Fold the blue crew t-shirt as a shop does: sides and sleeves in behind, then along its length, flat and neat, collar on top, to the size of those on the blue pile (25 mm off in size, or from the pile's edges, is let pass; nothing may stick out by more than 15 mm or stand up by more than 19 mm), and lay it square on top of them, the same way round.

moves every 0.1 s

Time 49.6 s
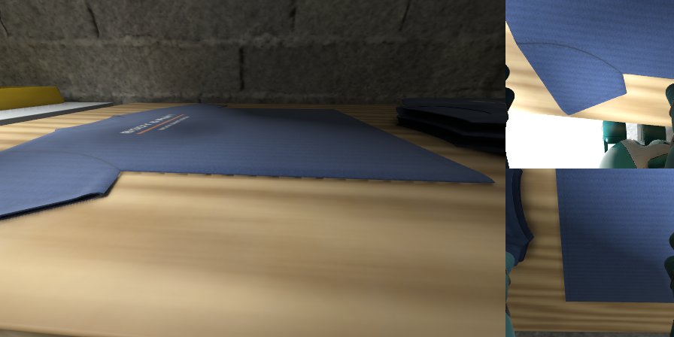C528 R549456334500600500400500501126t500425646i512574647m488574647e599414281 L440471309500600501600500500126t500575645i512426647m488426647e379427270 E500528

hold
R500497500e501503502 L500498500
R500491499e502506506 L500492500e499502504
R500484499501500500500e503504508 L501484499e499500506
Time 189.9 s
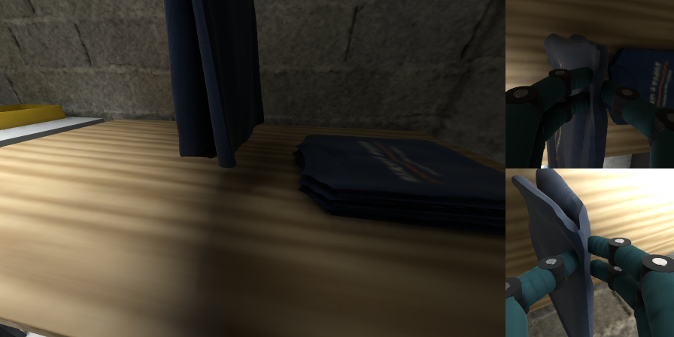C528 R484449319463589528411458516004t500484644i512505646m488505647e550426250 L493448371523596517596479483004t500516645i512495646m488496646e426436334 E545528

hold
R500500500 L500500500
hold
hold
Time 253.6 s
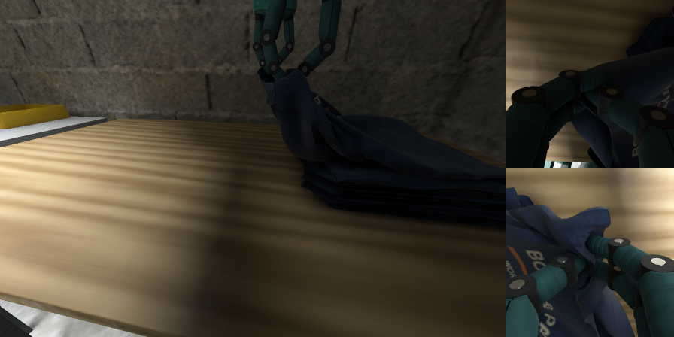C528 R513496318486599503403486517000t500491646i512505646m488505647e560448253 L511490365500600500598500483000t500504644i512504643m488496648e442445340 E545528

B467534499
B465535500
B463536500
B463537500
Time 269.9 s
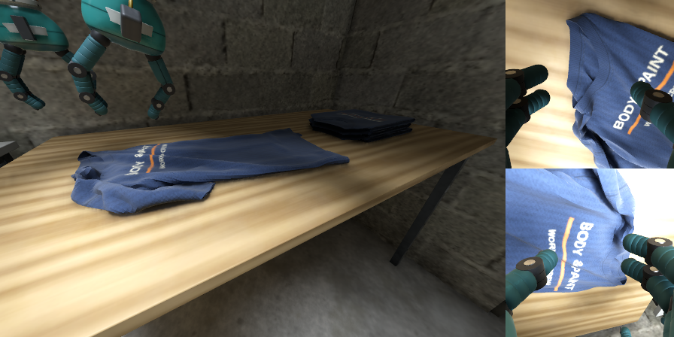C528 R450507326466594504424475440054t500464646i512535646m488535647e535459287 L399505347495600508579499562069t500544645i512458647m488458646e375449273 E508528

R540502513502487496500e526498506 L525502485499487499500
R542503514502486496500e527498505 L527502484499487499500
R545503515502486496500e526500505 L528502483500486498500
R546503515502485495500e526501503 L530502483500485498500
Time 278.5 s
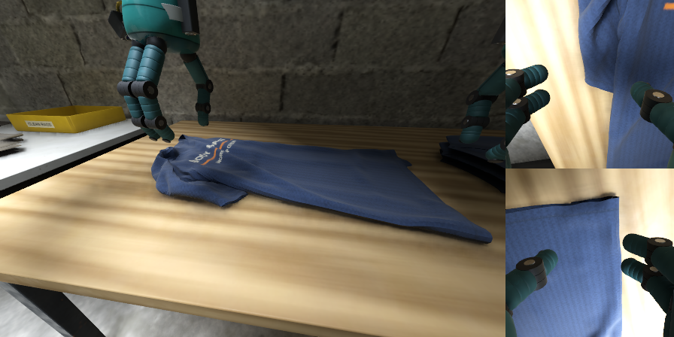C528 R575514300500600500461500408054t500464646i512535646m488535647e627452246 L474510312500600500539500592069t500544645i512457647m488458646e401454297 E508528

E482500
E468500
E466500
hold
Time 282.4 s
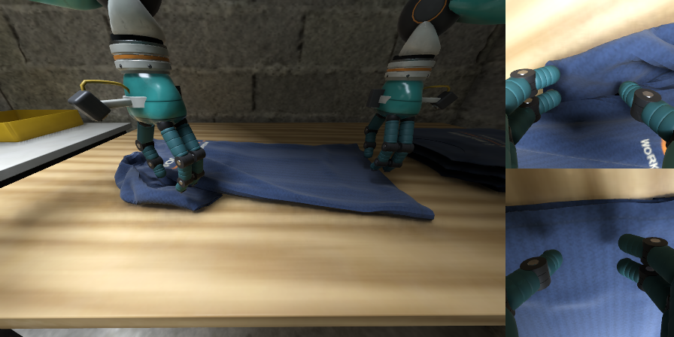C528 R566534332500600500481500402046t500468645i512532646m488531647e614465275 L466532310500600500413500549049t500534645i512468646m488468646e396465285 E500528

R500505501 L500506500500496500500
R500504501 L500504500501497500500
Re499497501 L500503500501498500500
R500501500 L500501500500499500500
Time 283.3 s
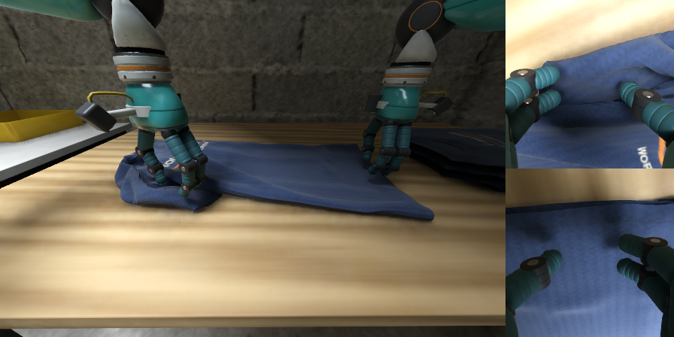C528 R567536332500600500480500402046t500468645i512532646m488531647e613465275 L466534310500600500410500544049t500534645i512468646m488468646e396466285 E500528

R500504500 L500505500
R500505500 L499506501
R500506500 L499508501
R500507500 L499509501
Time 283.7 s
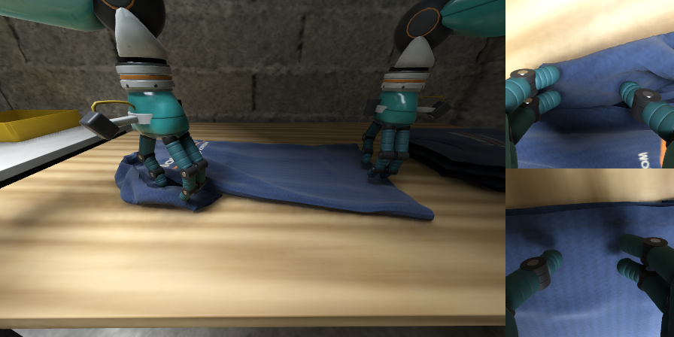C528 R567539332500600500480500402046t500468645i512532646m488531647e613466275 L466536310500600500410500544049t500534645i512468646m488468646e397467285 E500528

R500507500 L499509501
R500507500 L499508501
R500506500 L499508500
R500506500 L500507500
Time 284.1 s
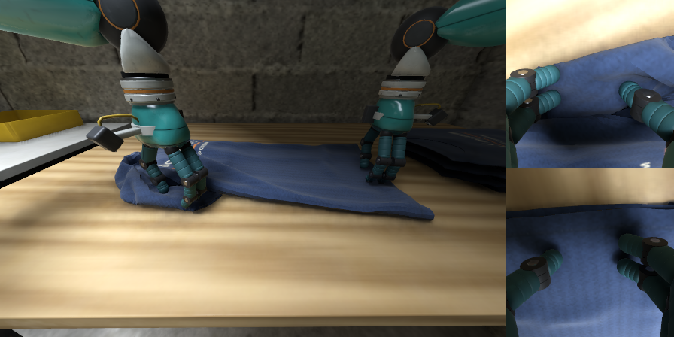C528 R567541332500600500481500402046t500468645i512532646m488531647e613467276 L465540310500600500410500544049t500534645i512468646m488468646e397469285 E500528

R500504500 L500505500
R500503500 L499504501
hold
Lt500500501i500500501
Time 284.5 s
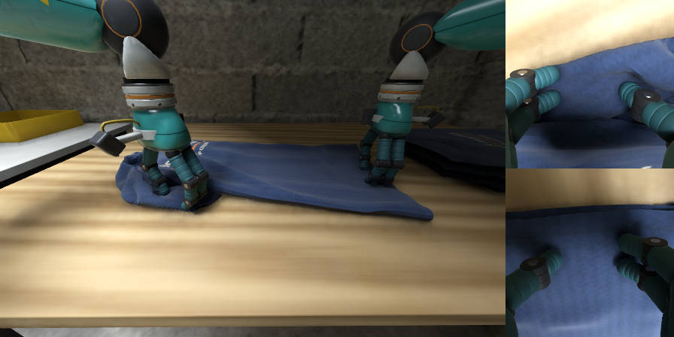C528 R566542332500600500481500402046t500468645i512531646m488531646e613468276 L465541311500600500410500544049t500533645i512467646m488467646e397470285 E500528

L500503500t500501501i500500501
hold
Lt500497500i500504500m500504500
Lt500495500i500505500m500505500
Rt500500501 Li500505500
Lt500495500i500505500m500505500
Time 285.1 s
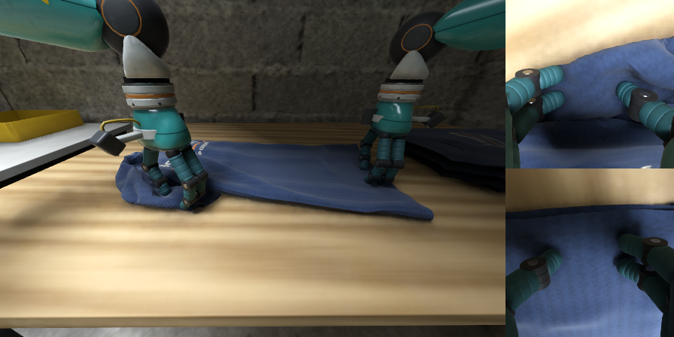C528 R566542332500600500481500402047t500468646i512531646m488531646e613468276 L465541311500600500410500544042t500531645i512471647m488471646e397470285 E500528

Lt500495500i500505500m500505500
Li500505500
Ri500499501 Lt500495500i500505500m500505500
Rm500501501 Lt500495500i500505500m500505500
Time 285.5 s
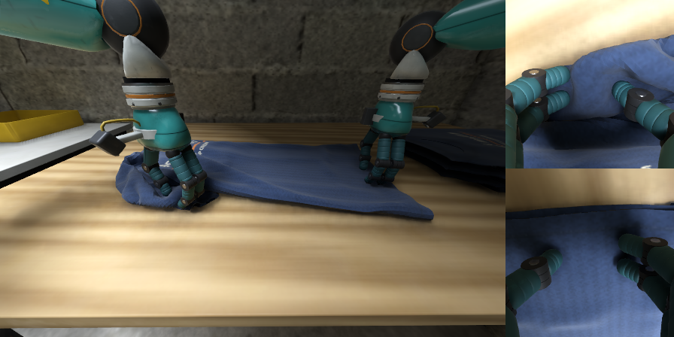C528 R567542332500600500481500402046t500468646i512532647m488531646e613468276 L465541311500600501410500544034t500527645i512477646m488476646e397470285 E500528

Li500505500
R500503500t500499500 Lt500496500i500505500m500504500
Lt500496500i500505500m500504500
Rt500499499m500501500 Lt500496500i500505500m500504500
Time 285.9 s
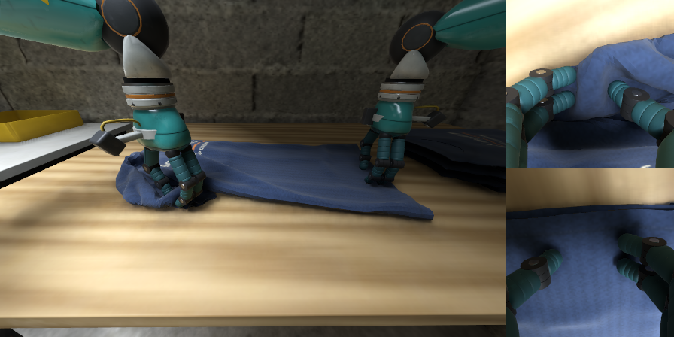C528 R566542332500600500481500402047t500467646i512531647m488531647e613468276 L465541311500600501410500544025t500524645i512482646m488481646e397470285 E500528

Lt500496500i500505500m500504500
Lt500496500i500505500m500504500
Lt500496500i500505500m500505500
Lt500496500i500505500
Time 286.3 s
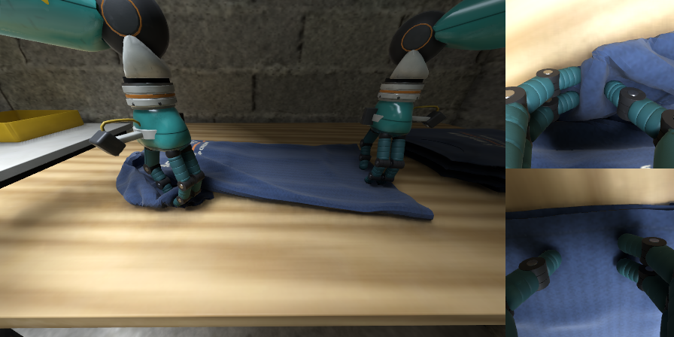C528 R566542332500600500481500402047t500467645i512531647m488531647e613468276 L465541311500600501410500544018t500521645i512487646m488485646e397470285 E500528

Lt500496500i500505500m500505500
Rt500501501 Lt500496500i500505500m500505500
Lt500496500i500505500m500505500
Ri500500499 Lt500501500i500505500m500505500
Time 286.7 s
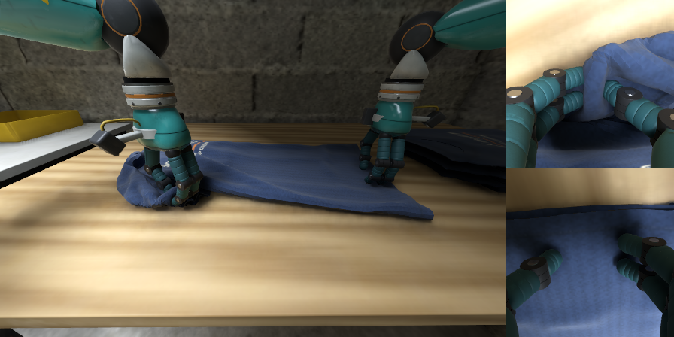C528 R566542332500600500481500402046t500468646i512531647m488531647e613468276 L465541311500600501410500544011t500518645i512491647m488489647e397470285 E500528

Li500505500m500505500
Li500506500m500506500
Rm500501500 Li500506499m500506499
Li500506499m500506499
Rt500500499i500500501 Lm500506499
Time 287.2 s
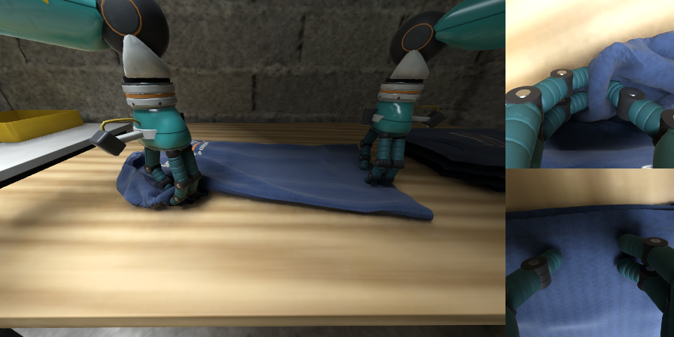C528 R566542332500600500481500402046t500468646i512531646m488531647e613468276 L465541311500600501410500544008t500521645i512496647m488495647e397470285 E500528

Li500502499m500501499
Lt500490497i500508496m500507496
Lt500481493i500515492m500513493
Lt500475489i500519489m500518490
hold
Lm500517491
hold
Rt500500501
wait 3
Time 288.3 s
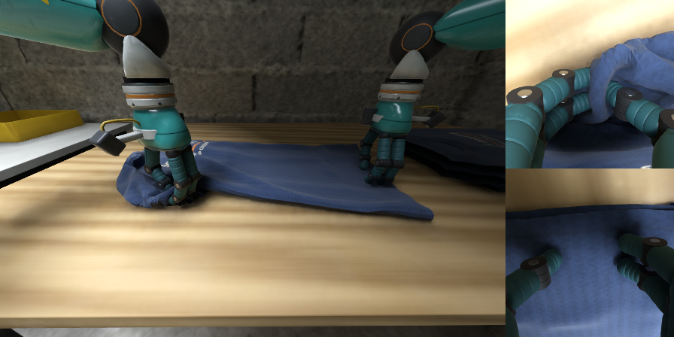C528 R566542332500600500481500402047t500468646i512531647m488531646e613468276 L465541311500600501410500544004t500518645i512498646m488497645e397470285 E500528

Rt500499500
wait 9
L499502499
L499500499499501500500
L499496498
L499492497500502500500
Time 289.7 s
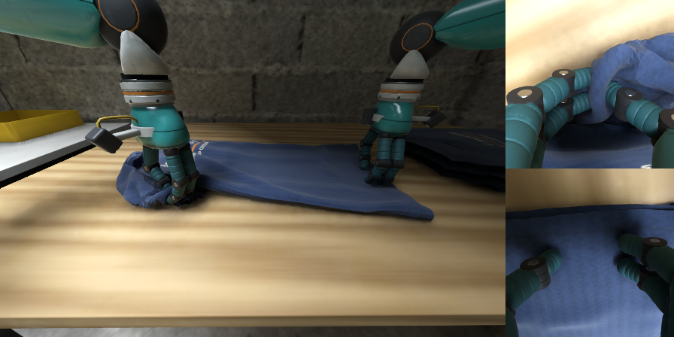C528 R566542332500600500481500402047t500467646i512531647m488531646e613468276 L465540310500600500411500545004t500518645i512498646m488497645e397469285 E500528

L499488496500503500500
L498486495500503500500
Rm500501501 L497485494500503500500
L497484493500504500500
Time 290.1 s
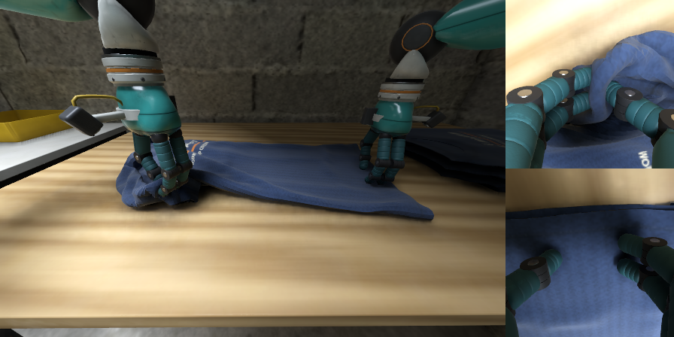C528 R566542332500600500481500402047t500467646i512531647m488531647e613468276 L464533307500600501413500550004t500518645i512498646m488497645e395466284 E500528

L497486492499505500500
L495488491499506500500
Rt500500499i500499500 L494490489499508499500e491490494
Rt500500499m500501500 L493491487499509499500
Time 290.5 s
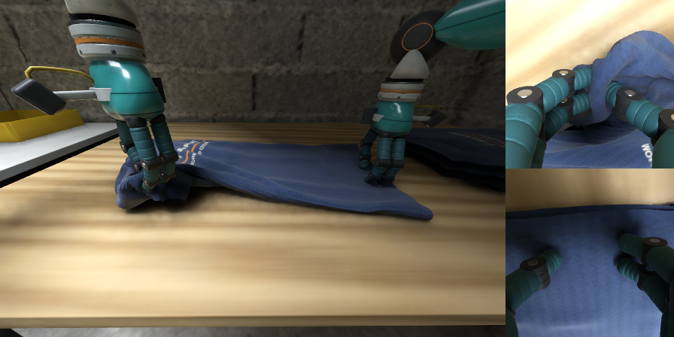C528 R566542332500600500481500402047t500468645i512531647m488531647e613468276 L462529304500600500418500557004t500518645i512498646m488497645e391462282 E500528

Rt500501500 L491492486499510500500
Rt500500501 L490492484499510500500
L490494483499510499500
L489495482499511499500
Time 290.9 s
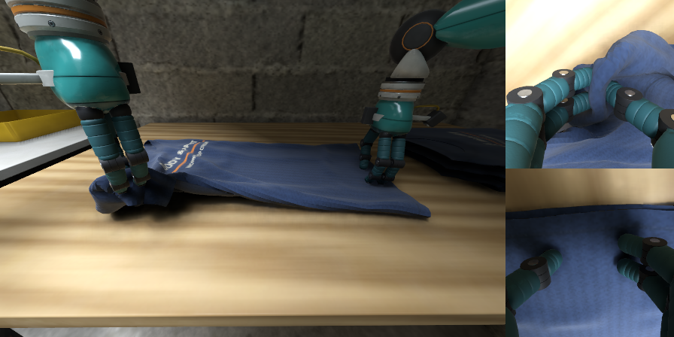C528 R566542332500600500481500402047t500468646i512531647m488531647e613468276 L457525296501600499429502570003t500518645i512498646m488497645e386459278 E500528

L488495482499511499500
L488496483499511499500
L488498484499510500500
L488499484499510500500
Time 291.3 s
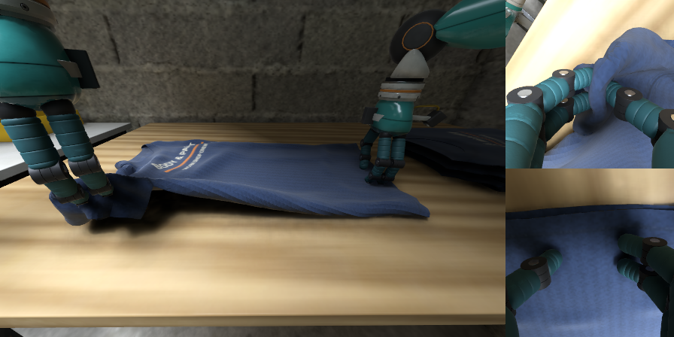C528 R566542332500600500481500402047t500468646i512531647m488531647e613468276 L452523288501600498441503581003t500518645i512498646m488497645e380457272 E500528

L488500485499510499500
L489501486499510499500
L489501487499510500500
L489501488499509500500
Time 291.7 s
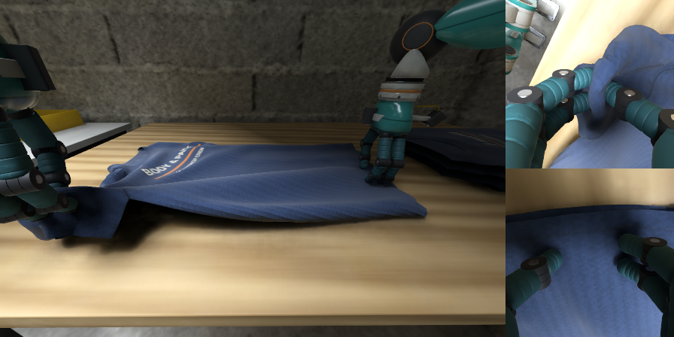C528 R566542332500600500481500402046t500468646i512531647m488531647e613468276 L447524282501600496454504589003t500518645i512498646m488497645e376455266 E500528

Rt500499499 L490501489499508499500
L491502489499508499500
L491502491500507500500
L493502492500506500500
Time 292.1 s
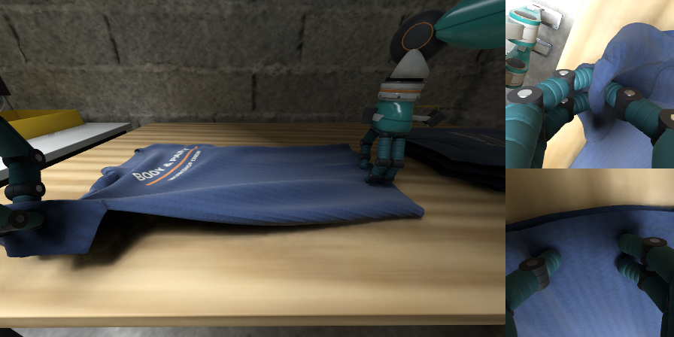C528 R566542332500600500481500402047t500467645i512531646m488531647e613468276 L443524278502600496464505593003t500518645i512498646m488498645e372454261 E500528

R501503500500500500500t500500501 L496502494499506500500e493516493
Ri500500501 L496502495499504500500e493537492
L495502496499502500500e494541491
L496501497500501500500e496532492
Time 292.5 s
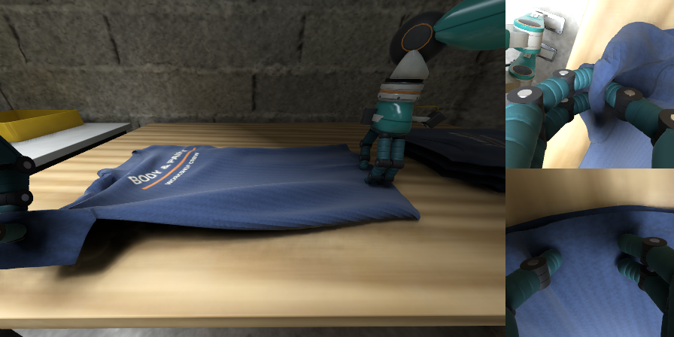C528 R566542332500600500481500402047t500468646i512531647m488532647e613468276 L441525276502600495469506595003t500518645i512498646m488498645e369466257 E500528

R501503500 Le499520496
hold
Rm500499500
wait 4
R501503501 L500500500
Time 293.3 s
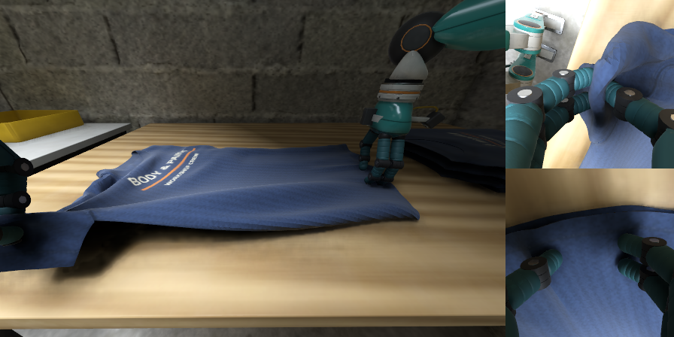C528 R566542332500600500481500402047t500468646i512531647m488532647e612468276 L441526275502600495469505595003t500518645i512498646m488498645e369471256 E500528

R501503502m500498500 L501500500500501500500
R501503504501499500500i500500499 L503501499499501500500
R501503507i500499500 L504501499499501500500
R501503509501498500500 L505502499499501500500
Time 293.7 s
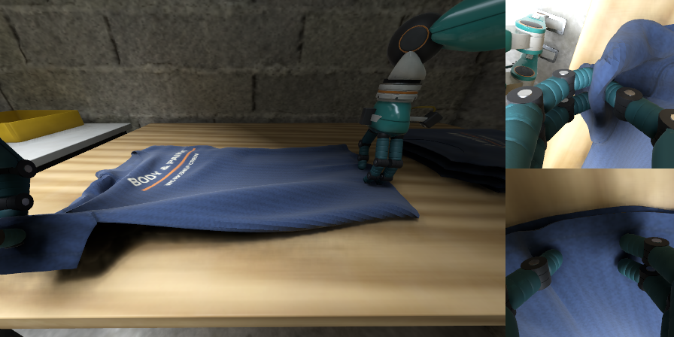C528 R566542333500600500482500402047t500468646i512533646m488532647e612468277 L442526275502600494470506595003t500518645i512498646m488498645e370472257 E500528

R501502510t500499500i500498500 L505502498499502499500
R501502511500498499500 L506502498499502499500
R501503511500498499500i500497500 L507502498499502500500
R501502511501498500500i500497500 L507502498499502500500
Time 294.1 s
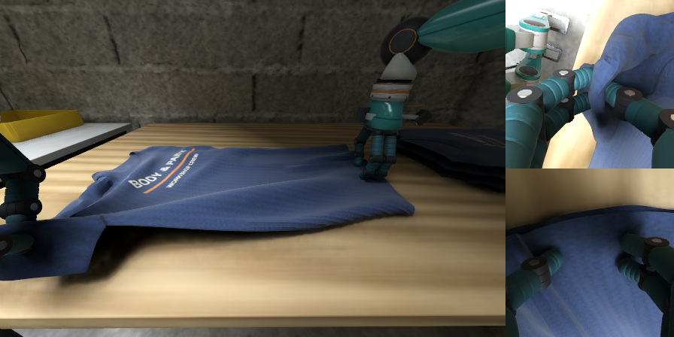C528 R566542338500600499484499401047t500468645i512533647m488532647e609469279 L445527274502600493473508596003t500518645i512498646m488498645e372474260 E500528

R501502512501498500500t500498500m500497499 L506502498498501500500
R501502511501498500500i500497500 L506502498498501500500
R501502510501498500500 L506502498499502499500
R501502510501498500500i500496500 L505502499
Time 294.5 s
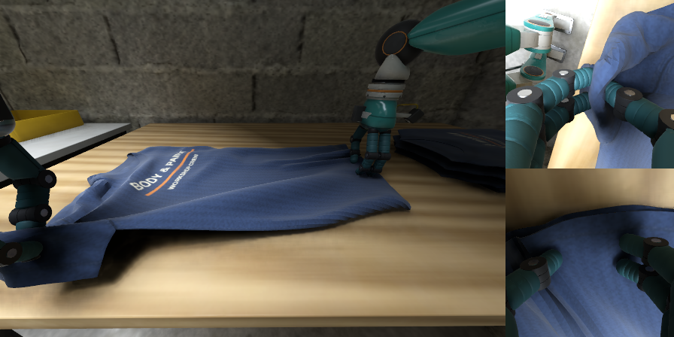C528 R566542341500600500487499401046t500468645i512532647m488531646e606470281 L447528273502600491474510596003t500518645i512498646m488498645e374477262 E500528

R501502508m500499500 L504501499499501500500
R501502506500499499500 L503501499
R501502504
R501502503501499500500m500500501
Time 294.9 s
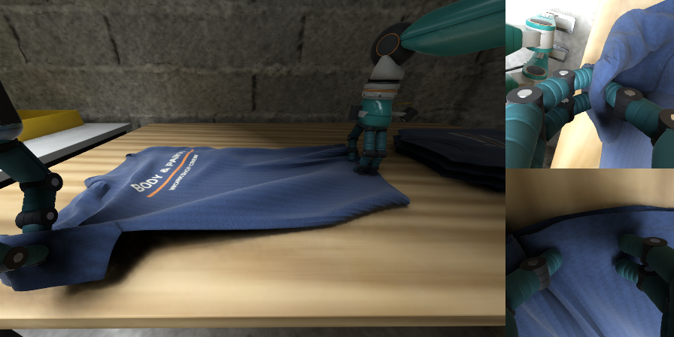C528 R566542344500600499489499401046t500468645i512531647m488530646e604470282 L449528273502599490476510596003t500518645i512498646m488498645e375478263 E500528

L500500500
Rm500501501
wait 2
R501502501m500501500
R500502503t500498501 L500499500
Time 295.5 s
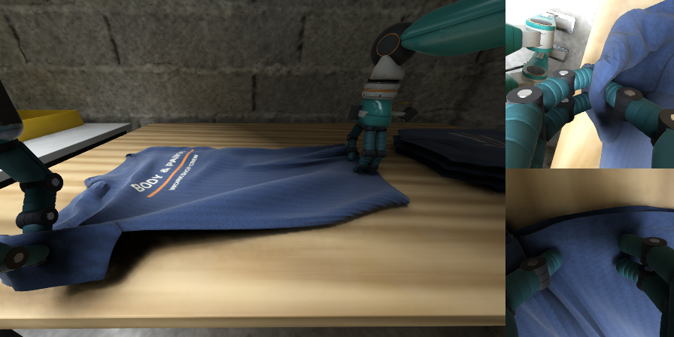C528 R566542345500600500490500401046t500468645i512531647m488531647e604470282 L449528273502599490476510596003t500518645i512498646m488498645e375478263 E500528

R498502506500499500500 L501499500
R497502508 L501499500
R496502509501498500500 L501499501
R496502510t500498500 L501498501
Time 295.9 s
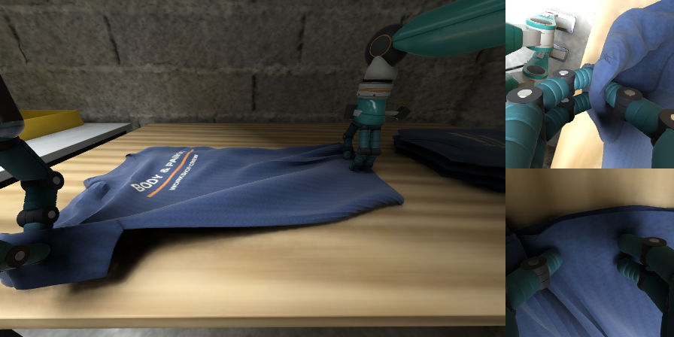C528 R565542347500600499491499400046t500468646i512531647m488531647e602471284 L449528273502599490476510596003t500518645i512498646m488498645e375478264 E500528

R496502512501498500500 L501498501
R495502513500497500500 L501498501
R495503513500497499500 L501498501
R495502512501497499500 L501498500
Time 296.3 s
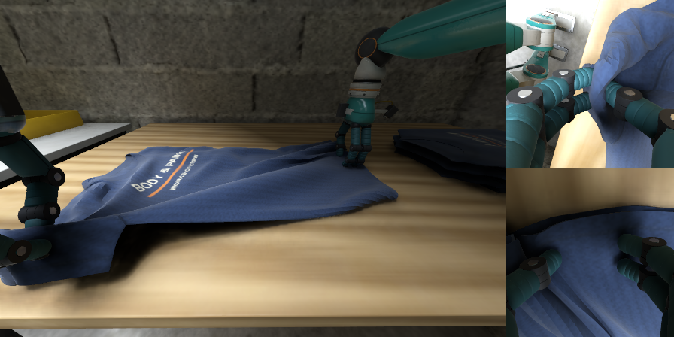C528 R563542352500600499495499400047t500467646i512531647m488531647e596472287 L450527273502599490476510596003t500518645i512498646m488498645e376478265 E500528

R495502512501497500500 L502498500
R495503512 L502498500
R496503511501498500500t500499500i500498499 L501498501
R497503509
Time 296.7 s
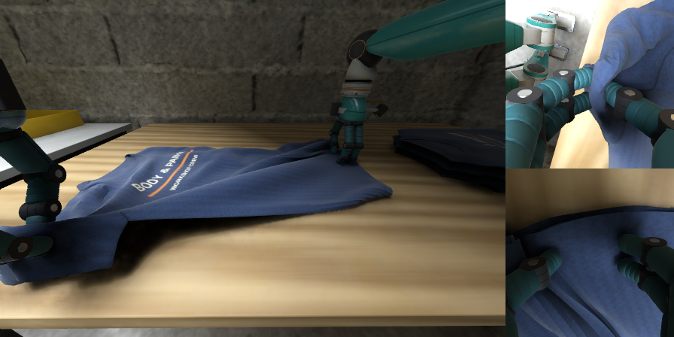C528 R561542356500600499498499400047t500467645i512531647m488532647e591473290 L450526273502599490476510596003t500518645i512498646m488498645e376478265 E500528

R498503507501499500500
R499502505i500498500 L501499500
hold
hold
Ri500499500m500498500
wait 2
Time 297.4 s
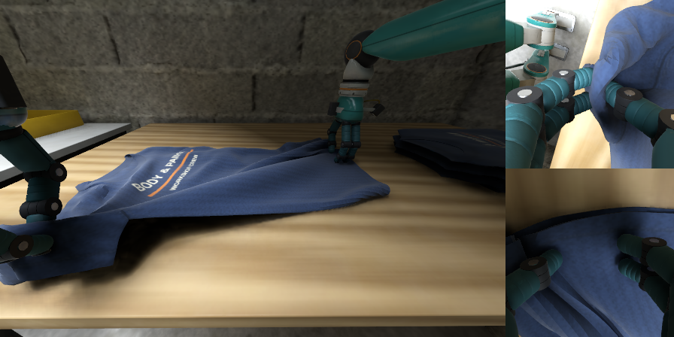C528 R560542358500600500499500400046t500468645i512531647m488532647e588473290 L450526273502599490476510596003t500518645i512498646m488498645e377478266 E500528

Ri500499501m500497500
Ri500500501
Rt500498501
hold
hold
Rt500498500
Rm500498500
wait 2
R501499501 L499501500
R501495500 L500503500
R501489500 L500505499
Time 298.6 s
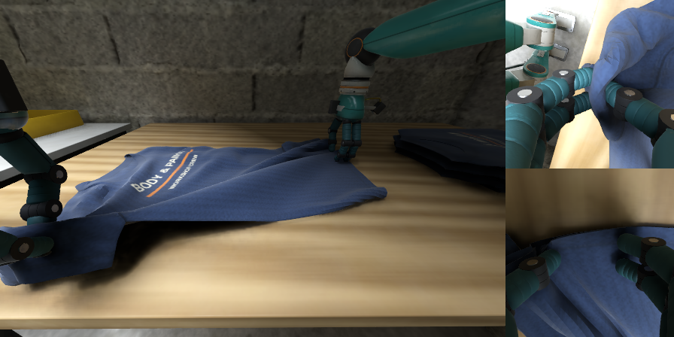C528 R560541358500600500499500400047t500467646i512531647m488530647e589472290 L450526273502599490476510596003t500518645i512498646m488498645e377478265 E500528

R500483498m500501500 L500507498
R500479492t500500499i500501500e511485497 L500509497
R500479485t500501500 L501510497
R500481478 L501510497499501500500
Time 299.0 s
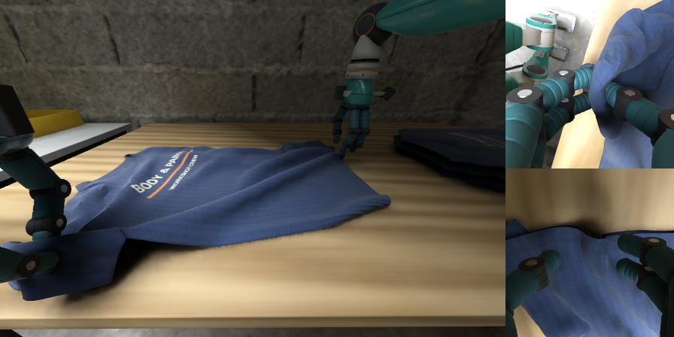C528 R560532354500600501499501400047t500467645i512531647m488531647e594467289 L451530272502599490476511596003t500518645i512498646m488498645e377480265 E500528

R500483473 L501511497
R501486472499501500500t500501500 L501512497
R500490473499502500500 L500512497
R500494474499503500500 L500512497
